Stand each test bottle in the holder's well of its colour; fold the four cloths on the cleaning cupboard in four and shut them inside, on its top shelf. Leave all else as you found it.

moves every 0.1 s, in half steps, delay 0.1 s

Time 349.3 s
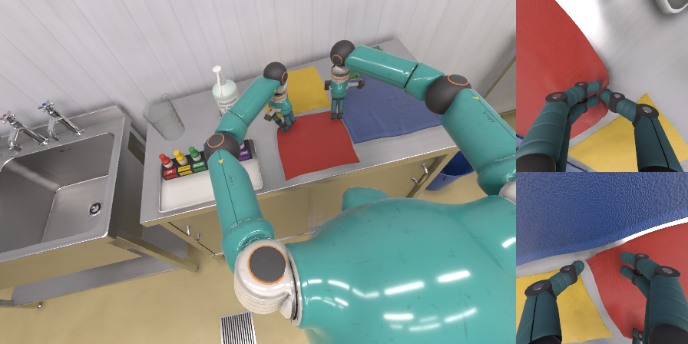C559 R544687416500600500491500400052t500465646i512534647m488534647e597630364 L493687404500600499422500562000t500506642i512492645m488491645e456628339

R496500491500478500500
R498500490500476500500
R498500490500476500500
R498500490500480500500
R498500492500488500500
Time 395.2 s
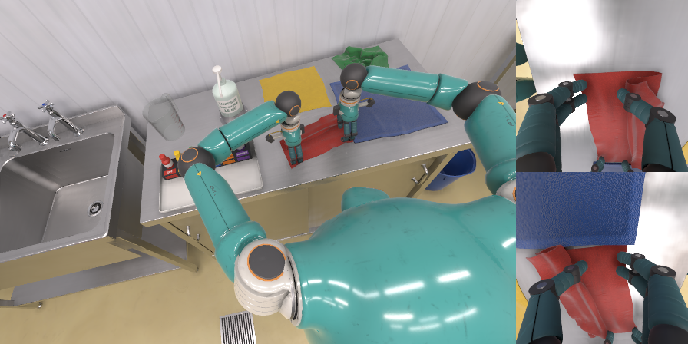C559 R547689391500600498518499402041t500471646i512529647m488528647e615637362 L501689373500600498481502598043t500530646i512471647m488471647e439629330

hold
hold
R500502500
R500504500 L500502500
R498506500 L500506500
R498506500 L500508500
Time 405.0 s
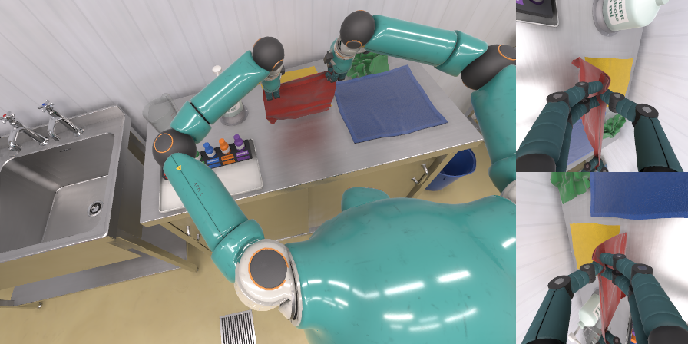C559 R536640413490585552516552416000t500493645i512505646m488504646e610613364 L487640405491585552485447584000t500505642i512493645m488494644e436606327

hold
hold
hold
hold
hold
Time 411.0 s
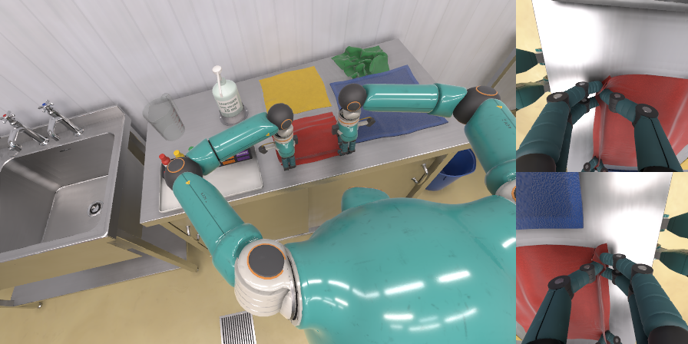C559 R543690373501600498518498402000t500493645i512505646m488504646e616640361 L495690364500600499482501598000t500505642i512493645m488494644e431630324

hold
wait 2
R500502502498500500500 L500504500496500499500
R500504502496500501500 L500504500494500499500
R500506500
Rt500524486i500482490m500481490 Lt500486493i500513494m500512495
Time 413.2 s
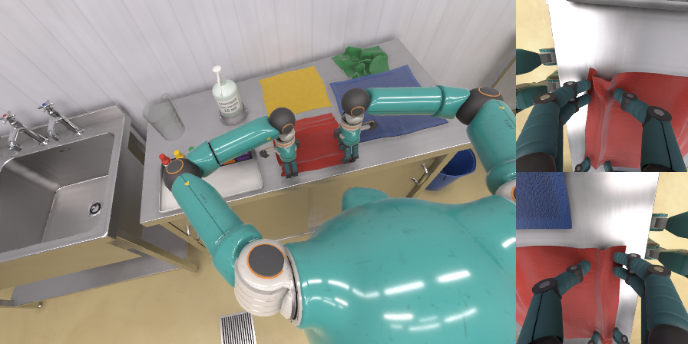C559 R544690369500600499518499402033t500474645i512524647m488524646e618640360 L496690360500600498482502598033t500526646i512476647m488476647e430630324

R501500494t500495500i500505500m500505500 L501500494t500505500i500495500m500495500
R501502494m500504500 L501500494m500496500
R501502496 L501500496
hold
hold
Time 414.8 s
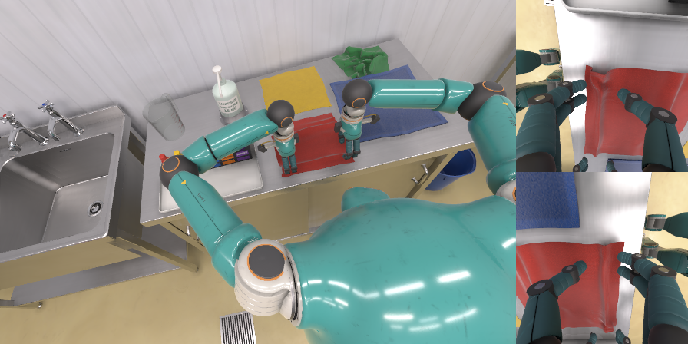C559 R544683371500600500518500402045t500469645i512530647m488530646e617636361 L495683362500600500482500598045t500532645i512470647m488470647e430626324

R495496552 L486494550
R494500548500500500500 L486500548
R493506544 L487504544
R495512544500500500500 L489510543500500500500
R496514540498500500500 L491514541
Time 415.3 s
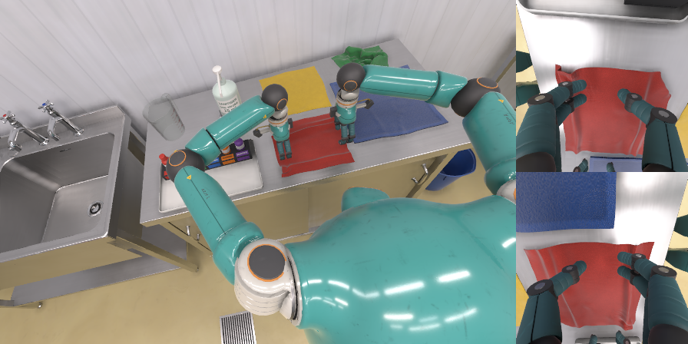C559 R543682385500600499518499402045t500469645i512530647m488530646e613634363 L492682376500600500482500598045t500532645i512470647m488470647e434625327

R497508525 L493510526
L497502507500500500500
R500500500
L500500498
hold
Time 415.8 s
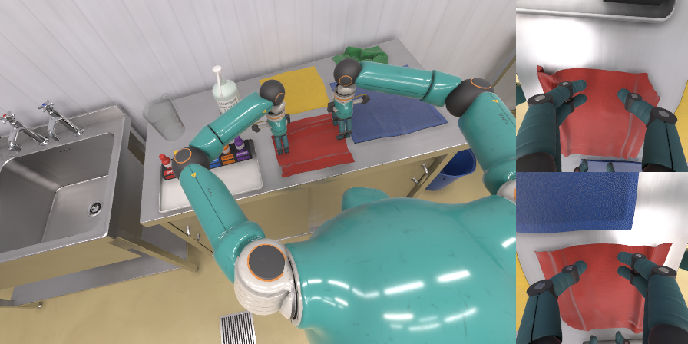C559 R542684391500600498518498402045t500469645i512530647m488530646e611634363 L490684381500600499483501598045t500532645i512470647m488470647e437626329

hold
R500510500 L500512498
R500520498 L499522496500498500500
R500526498 L501526494
R500524498502500500500 L501524496
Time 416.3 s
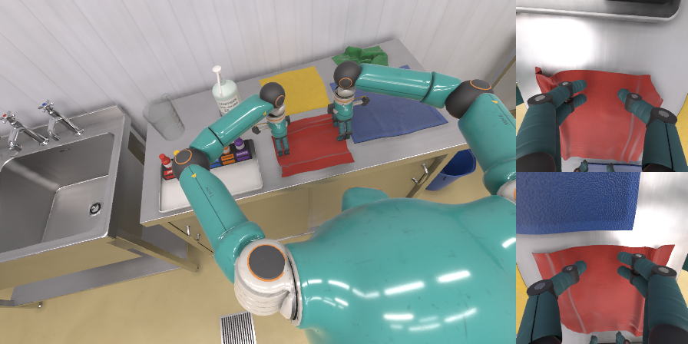C559 R542686390500600498518498402045t500469645i512530647m488530646e611636363 L490686381500600499482501598045t500532645i512470647m488470647e436627329

R500516498 L500516498498500498500
hold
L500500500500500500500
hold
hold
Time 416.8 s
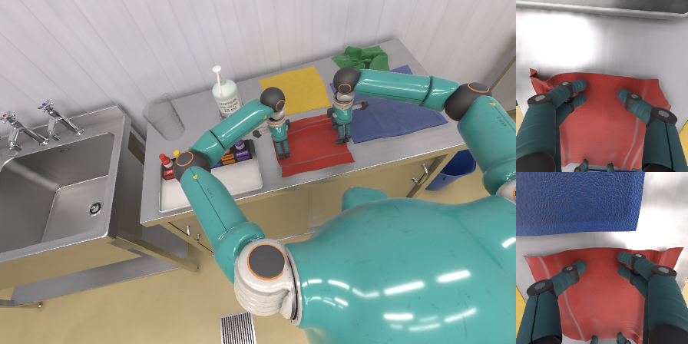C559 R542690390500600499518499402045t500469645i512530647m488530646e611637362 L490690380500600498482502598045t500532645i512470647m488470647e436629328

R500504500 L500502500
R500506500 L500504500
R500506500 L500506500
R500506500 L500508500
R500508500 L500508500
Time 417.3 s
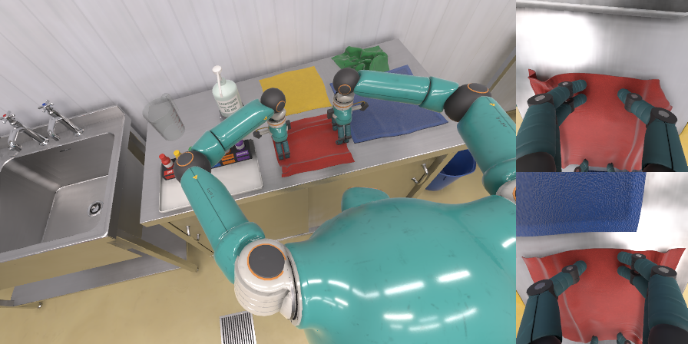C559 R542691390500600499518499402045t500469645i512530647m488530646e611638362 L490691380500600498482502598045t500532645i512470647m488470647e436630328

R500510500 L500508500
Li500499500
R500508500t500504500i500497500m500496500 Lt500496500i500504500m500504500
Ri500496500 Lt500495500m500505500
Rt500505500m500496500
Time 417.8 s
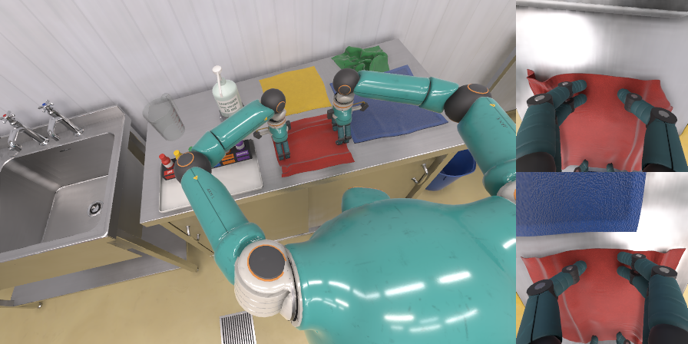C559 R542691390500600499518499402042t500470645i512529646m488529646e611638362 L490691380500600499482501598042t500530645i512471646m488471647e437630328

R500506502t500504500i500496500m500496500 Lt500495500i500504500m500505500
Rt500504500i500496500m500496500 L498506498t500495500i500504500m500505500
Rt500504500m500496500 L498504498i500504500m500505500
R502504500t500504501i500496501m500496501 Lt500496500i500504500m500505500
Rt500504501m500496501 Lt500496500i500504500m500505500
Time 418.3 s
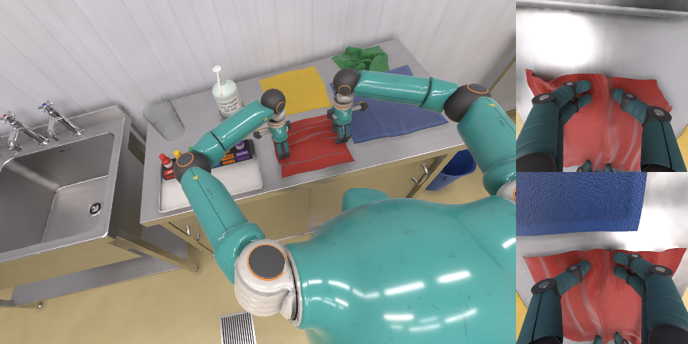C559 R542691390500600499518499402031t500475645i512524646m488523646e611638362 L490691380500600499482501598029t500524645i512477646m488478646e436630328

Rt500504500i500496500m500496500 Lt500496500m500505500
Rt500506500i500495500m500495500 Lt500496500i500503500m500505500
R500506500t500506500m500495500 L500506500t500496500i500503500m500504500
R500506500t500505500i500496500m500495500 Lt500496501i500503501m500504501
Rt500505500i500496500m500495500 Lt500497501i500503501m500504501
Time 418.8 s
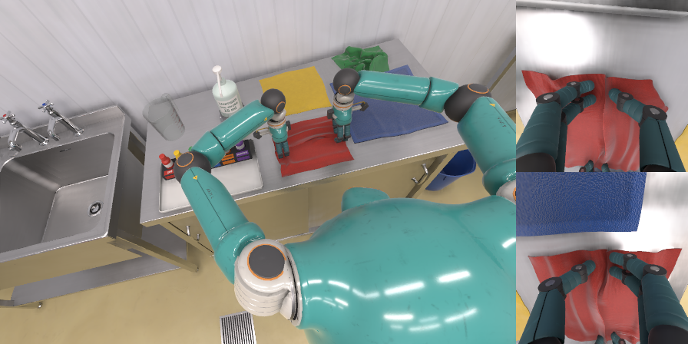C559 R542691390500600499518499402018t500483645i512518646m488517647e611638362 L490691380500600499482501598018t500518645i512482646m488485646e436630328

R500508500t500505500i500496500m500495500 Lt500496500i500503500m500505500
Rt500505500i500496500m500495500 L498508500t500495500i500504500m500506500
Rt500504500i500496500m500495500 Lt500495500i500505500m500506500
Rt500504500i500496500m500495500 Lt500496500m500505500
Rt500504500m500495500 Lt500496500i500504500m500505500
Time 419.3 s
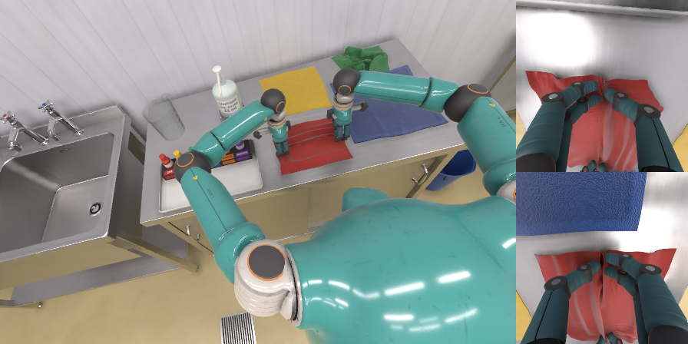C559 R542691390500600499518499402005t500490645i512512646m488510646e611638362 L490691380500600499482501598005t500512645i512487646m488491647e436630328

Rt500504500i500497500m500496500 L498506500t500495500i500504500m500506499
Rt500504500i500497500m500496500 Li500504500
R502508502t500501500i500496501m500495500 Lt500499500i500504500m500506499
Rt500499500m500499500 Li500505500m500506499
Ri500495500 Lt500500499i500505500
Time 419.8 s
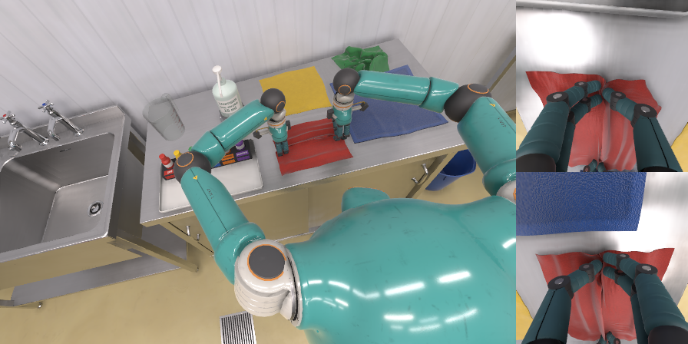C559 R542691390500600499518499402000t500491646i512509647m488508647e611638362 L490691380500600499482501598000t500510646i512491647m488494648e436630328

R502508502t500501499i500494499m500500499 Li500506500m500502499
Ri500495500 Li500506500
Ri500495500 L498506500t500498499i500506499
R500506502t500505498i500497499m500496499 Lt500493497i500504497m500506497
Rt500515493i500490495m500489495 Lt500483492i500511494m500514494
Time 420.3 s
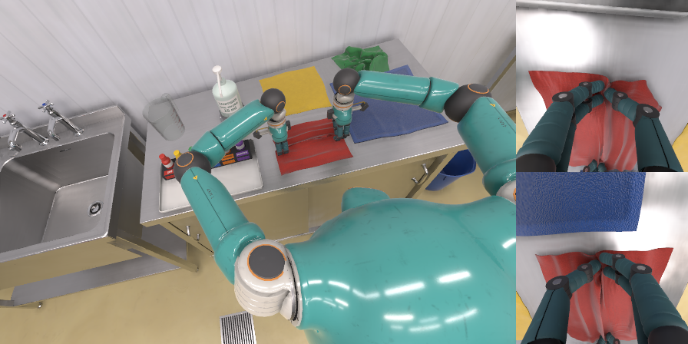C559 R542691390500600499518499402000t500489646i512504647m488509647e611638362 L490691380500600499482501598000t500512646i512496647m488496647e436630328

Rt500524487i500484491m500482491 Lt500475486i500517490m500520489
Rt500526484i500481489m500480489 Lt500473485i500519490m500521489
Rt500526485m500480490 L500506500t500474485
R502508500 Lm500520489
L498508498
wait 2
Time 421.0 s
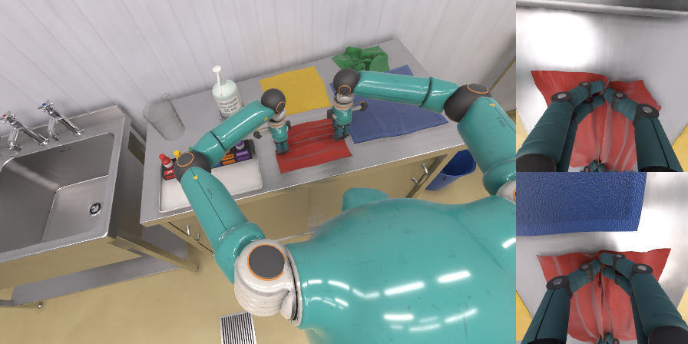C559 R542691390500600499518499402000t500491645i512504646m488507646e611638362 L490691380500600499482501598000t500510645i512496646m488498646e436630328

hold
R502510500
hold
R502508500
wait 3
R500494500 L498494500
R500480500 L498480500500500500500
R500468502 L498468502
R500466502 L500466502
R500470502502500500500 L500470502502500502500
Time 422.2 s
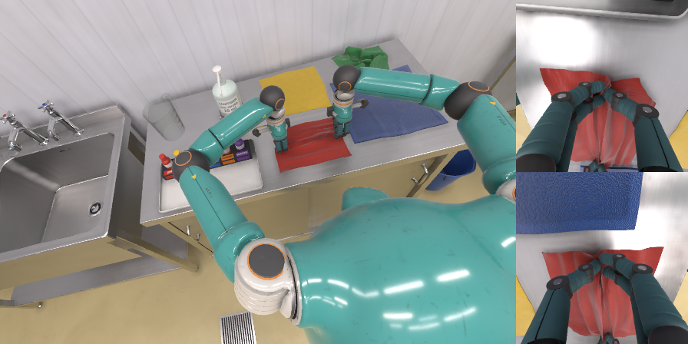C559 R542687390500600499518499402000t500491645i512504646m488507646e611636363 L490687380501600499482501598000t500510645i512496646m488498646e436628328

R499472506504500499500 L499472504504500501500
R500470508504500501500 L498470509504500501500
R498470511504500501500 L498472511504500501500
R499472513504500501500 L499472513504500501500
R497472515504500501500 L497472515504500501500
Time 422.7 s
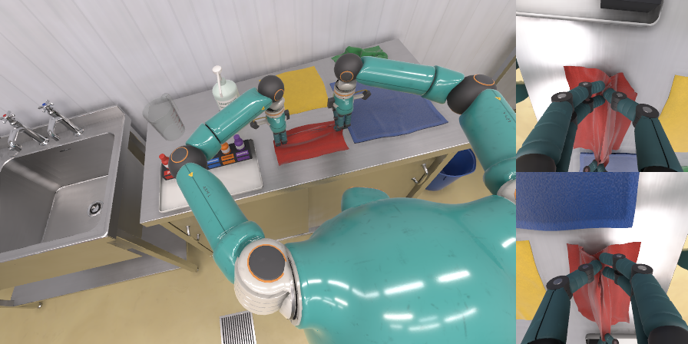C559 R542678392500600503518503402000t500491645i512504646m488507646e610631363 L490678382500600503482497598000t500510645i512496646m488498646e436623328

R498474517504500501500 L496472517504500501500
R496474517506500501500 L496474517504500501500
R496474517506500501500 L496476517506500501500
R498474517506500501500 L496474517507500503500
R498478517506500501500 L496476517507500503500
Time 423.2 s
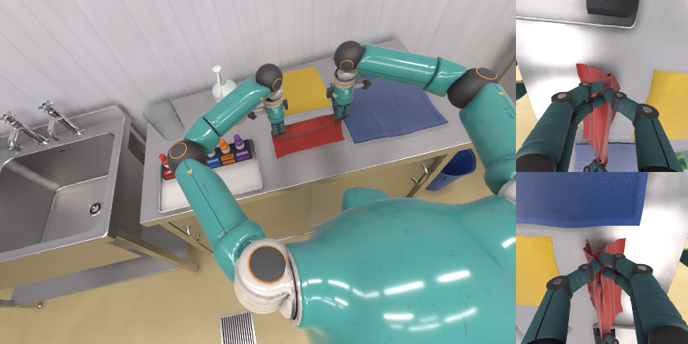C559 R541670397499600508518508402000t500491645i512504646m488507646e609627364 L489671387499600508482492598000t500510645i512496646m488498646e437619329

R496478519506500501500 L496478519506500501500
R496478521506500501500 L495478522506500501500
R496478521507500503500 L495478524506500501500
R495480524507500503500 L495478524507500503500
R497482523506500501500 L497482523507500503500
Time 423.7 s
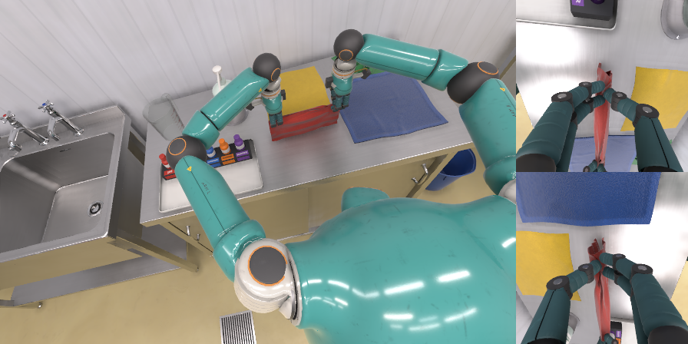C559 R540664402498599514518514403000t500491645i512504646m488507646e607623364 L488664393498599514482486597000t500510645i512496646m488498646e438616330

R497490513m500483491 L497490515
R499496504
hold
hold
hold
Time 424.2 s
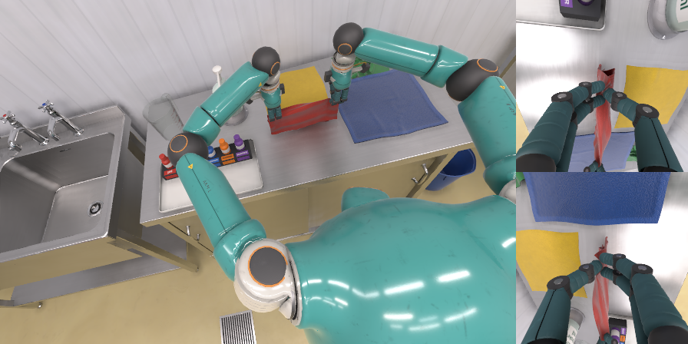C559 R539661405497599516518517403000t500492645i512505646m488504645e606621365 L487661396497599517482483597000t500510645i512496646m488498646e440615331

R500502500
hold
hold
hold
hold
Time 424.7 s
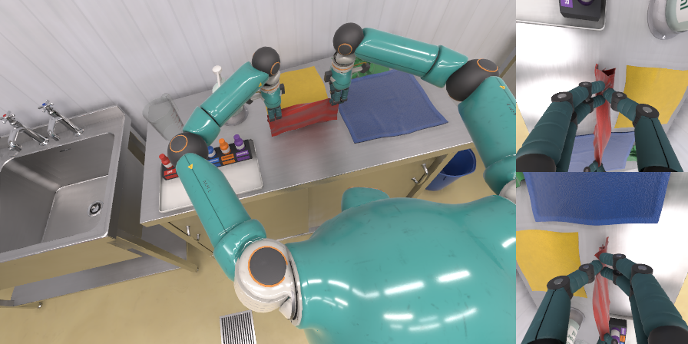C559 R539661405497599516518517403000t500492645i512505646m488504645e606621365 L487661396497599517482483597000t500510645i512496646m488498646e440615331

hold
hold
hold
hold
hold
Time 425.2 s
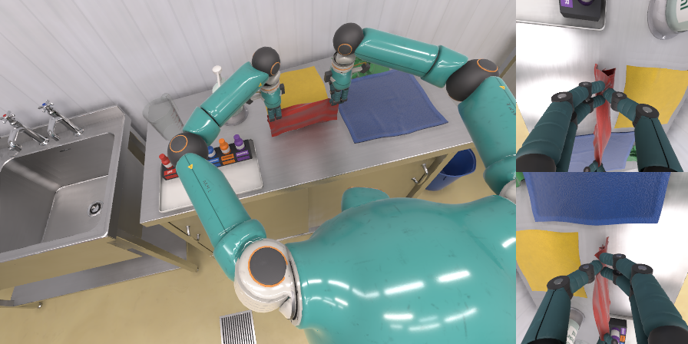C559 R539661405497599516518517403000t500492645i512505646m488504645e606621365 L487661396497599517482483597000t500510645i512496646m488498646e440615331

hold
hold
hold
R505494485 L502494483
R507488468 L507486468
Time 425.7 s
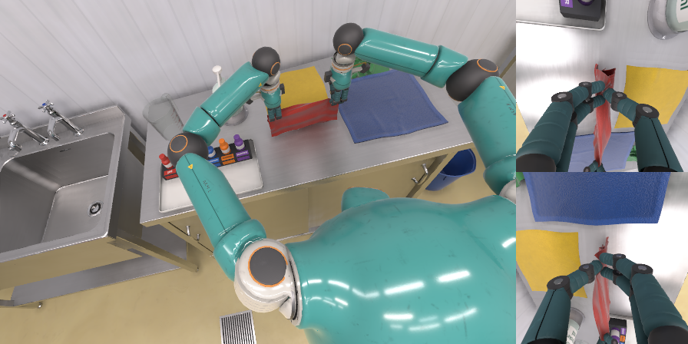C559 R539661405497599516518517403000t500492645i512505646m488504645e606621365 L487661395497599517482483597000t500510645i512496646m488498646e440615331

R508484461498500500500 L508484461498500498500
R508486461 L508486461
R506490462e518482498 L506490462
R508492461498500498500e520472498 L506490462498500500500
R508492461496500499500e518480496 L508492461496500499500
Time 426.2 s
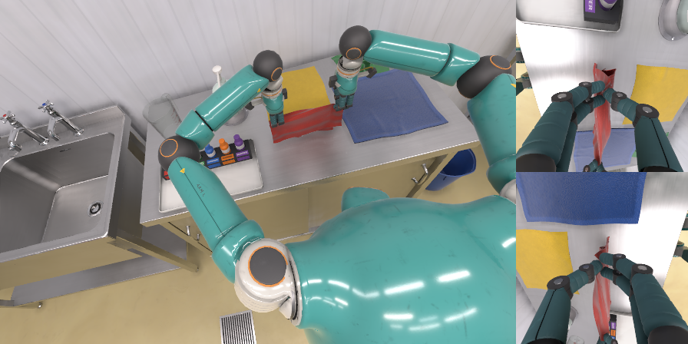C559 R541658395497599516518516403000t500492645i512505646m488504645e611620364 L489658385497599516482484597000t500510645i512496646m488498646e435613328

R508496461e516492497 L508496461
R508496461e516486497 L507498459496500499500
R507500457496500499500e518480496 L509502457
R508500453494500499500e516484497 L510502455496500499500
R512502450494500499500 L509502449496500499500
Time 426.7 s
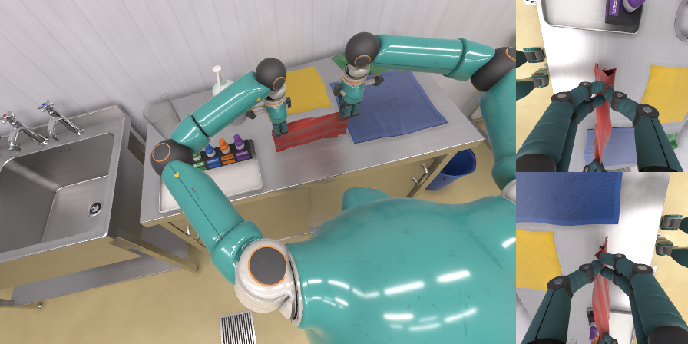C559 R543657383498599513518513403000t500492645i512505646m488504645e616615363 L492657374498599513482487597000t500510645i512496646m488498646e432612325

R510504451496500499500 L509502449496500499500
R510504451496500499500 L510502451494500499500
R510506455494500499500 L509506455494500499500
R510506461494500499500 L508508461494500499500
R505506468496500499500 L508508470
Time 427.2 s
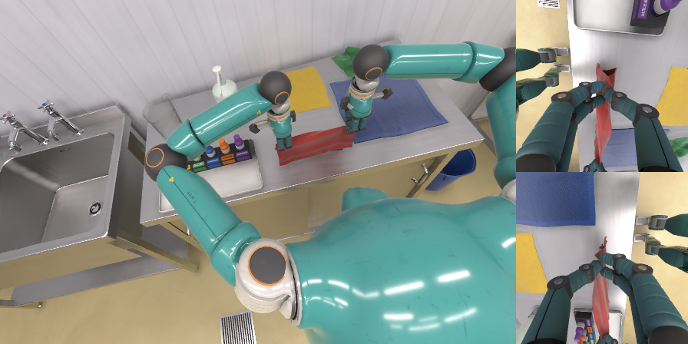C559 R546658370498600508518508402000t500492645i512505646m488504645e619615362 L494658361499600509482491598000t500510645i512496646m488498646e429612322

R503508477496500499500 L505508476496500499500
R502518489494500499500 L501518487494500499500
R500528500494500499500 L500526500494502499500
R498532509496500499500 L498532511496502499500
R497530515496500499500 L498532517496500499500
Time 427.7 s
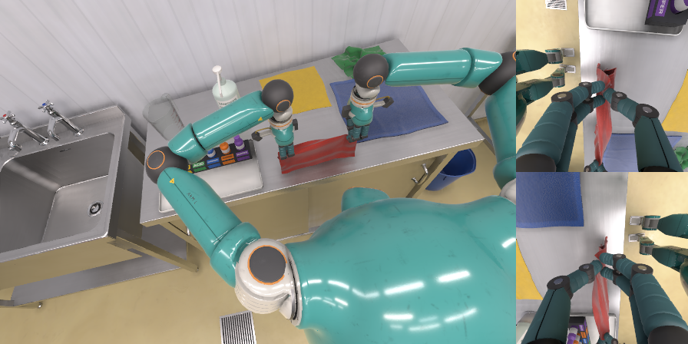C559 R546663366499600504518504402000t500492645i512505646m488504645e620617362 L495662357499600504482496598000t500510645i512496646m488498646e428615322

R495528526496500499500 L495528526496500499500
R493526534496500499500 L493524534496500499500
R494524536494500499500 L491524535494500499500
R493524534494500499500 L493526532493500497500
R495526532493500497500 L495526532493500497500
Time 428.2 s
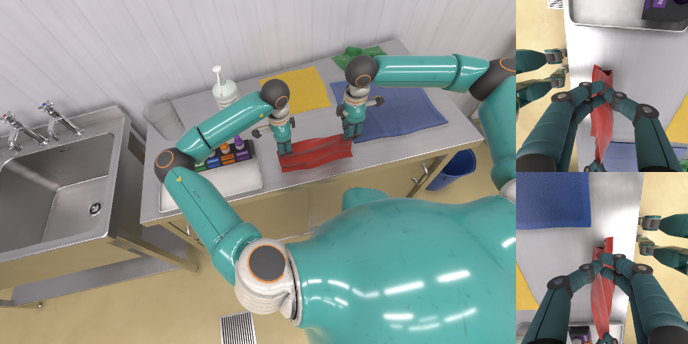C559 R545670374500600498518498402000t500492645i512505646m488504645e618622363 L493670364500600498482502598000t500510645i512496646m488498646e430619324

R494528530491500498500 L494526530491500498500
R494528530491500498500 L494526530492500500500
R494528530491500498500 L493528532492500500500
R494526530491500498500 L492526530491500498500
R495526532491500498500 L492526530491500498500
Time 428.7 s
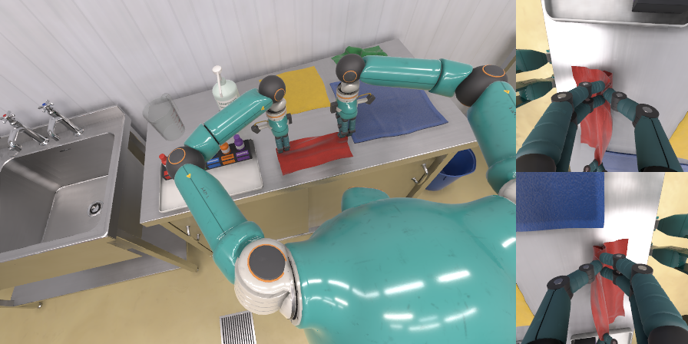C559 R543677382502599490518490402000t500492645i512505646m488504645e613626364 L492677373502599490482510598000t500510645i512496646m488498646e435623328

R495526532491500498500 L494526530491500498500
R495526532489500498500 L495528532489500498500
R493526532489500498500 L493526532489500498500
R493524532489500498500 L493524532491500498500
R493524532491502498500 L493524532491500498500
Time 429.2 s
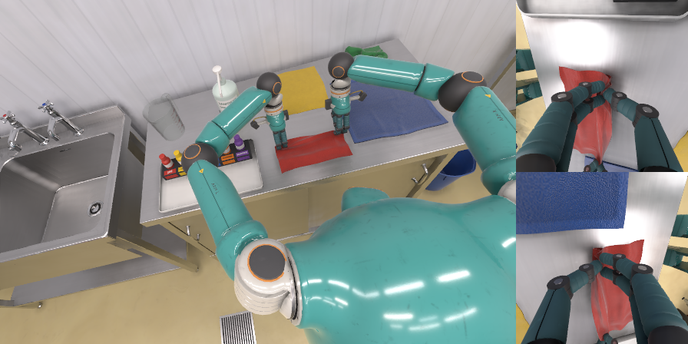C559 R542685391504598480518479404000t500492645i512505646m488504645e605630364 L490684381504598480482520596000t500510645i512496646m488498646e442627332

R494522530491500498500 L495522532489500498500
R496514519 L496514521
hold
hold
hold
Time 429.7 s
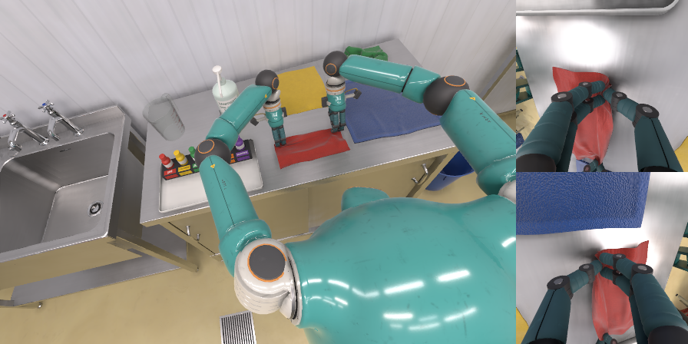C559 R541688395505597475518474405000t500492645i512505646m488504645e597631364 L489688386505597474483526595000t500510645i512496646m488498646e449629336

hold
hold
R500500502t500521487i500484491m500487492 Lt500478488i500515492m500516491
R501500504t500507495i500497497m500499498 L498498502502500502500t500491494i500502496m500502496
R499498504502502500500t500490500i500512500m500514501 L499498504t500508499i500487500m500485500
R499498506t500484501i500518501m500518502 L499498504t500514501i500482501m500480501
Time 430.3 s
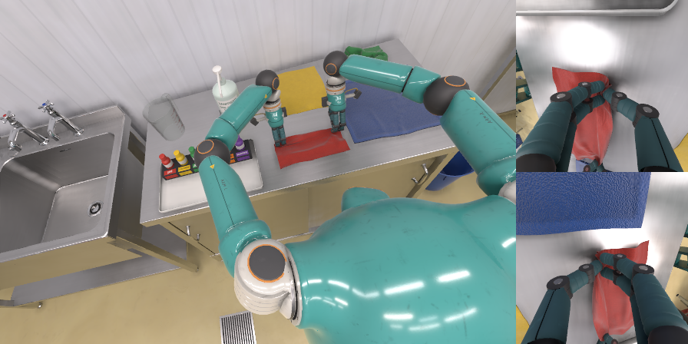C559 R541688396505597475518475405000t500492644i512506645m488505645e597631364 L489688387504597476482525595000t500510644i512495645m488497646e449629336

R501498506502500502500t500482502i500520502m500519502 L499500504502500500500t500517502i500481502m500478501
R501500504t500490501i500511501m500510501 L499498504t500510501i500489501m500488500
R499500504i500504500 L499498504502500502500t500503500i500496500m500496500
R499500504 L501498506
R499498504502500500500i500499500 L501500504
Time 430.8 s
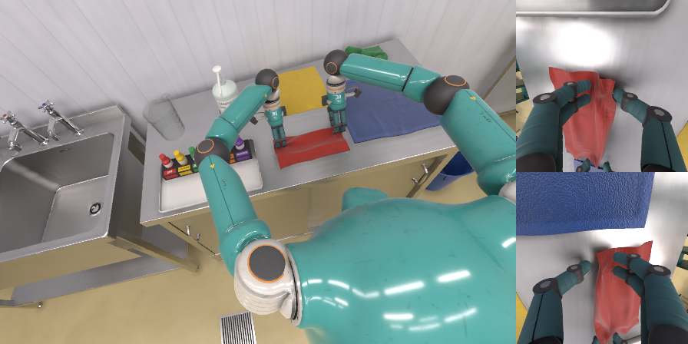C559 R540688397504597476517476404031t500476646i512524647m488523647e596631364 L489688388504597477482523596031t500525645i512477646m488476646e449629336

R499498504 L499500504502500500500
hold
hold
hold
R509482502507500503500t500493500i500508500m500507500 L496482501504500501500t500507500i500493500m500493500
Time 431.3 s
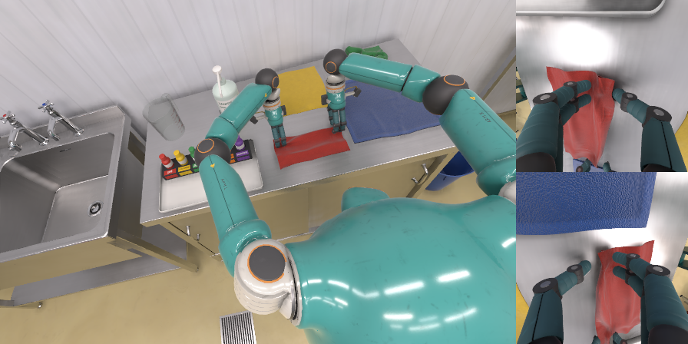C559 R540688398504597477517477404030t500476645i512523647m488523647e596630364 L489688389504597478482522596031t500524645i512477646m488477647e449629336

R517464504513500503500e540476504 L492464500511500502500
R519460502515500503500e543472501 L493458495513502503500
R515466493513500503500 L495466489513502503500m500497500
R511470485511500504500 L497470484511500502500
R510470479511500502500 L500470480511498502500
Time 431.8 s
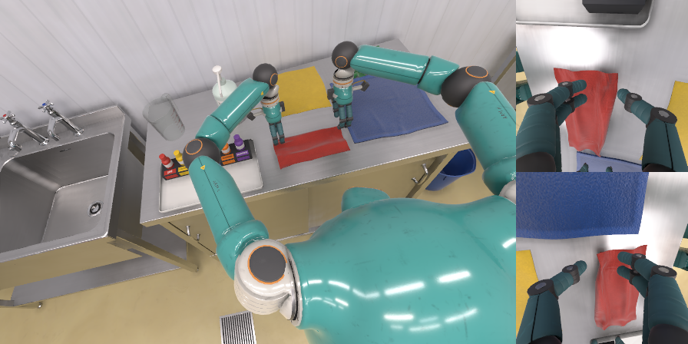C559 R544679398502599488518488402044t500469646i512531647m488530647e605626364 L487679387502599488483512598044t500531645i512470647m488470647e444624333

R510472471511500502500 L504472471511500502500
R508474463511500502500 L508476461511500502500
R505478456511500502500 L510480455511500502500
R502482454509500502500 L512482454509500502500
R502490471504500501500 L508490472504500501500
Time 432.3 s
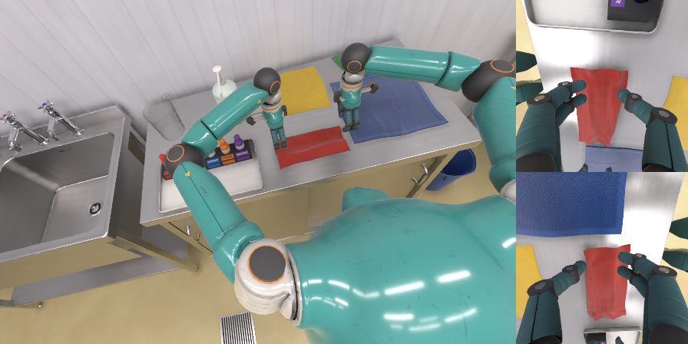C559 R546672389500600499518499402045t500469646i512531647m488530647e615623363 L489672378500600499482501598045t500531645i512470647m488470647e435621328

R502498489
L500500500
hold
hold
hold
